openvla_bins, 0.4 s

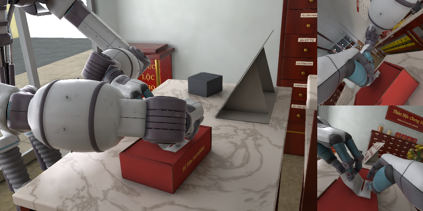R 63 80 836, 1 62 79, 57 -65 50, 10, tips 23 44 153, 30 75 154, 6 74 155. L -14 52 851, 56 83 6, -48 26 84, 1, tips 21 -47 153, 30 -68 154, 6 -68 154. Base. Camera 482, -6 -93 -36

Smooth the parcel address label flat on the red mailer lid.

128 128 128 128 128 128 44 127 126 128 128 128 128 128 128 128 128 128 128 128 128 128 56 128 138 128 128 123 128 128 123 128 128 128 128
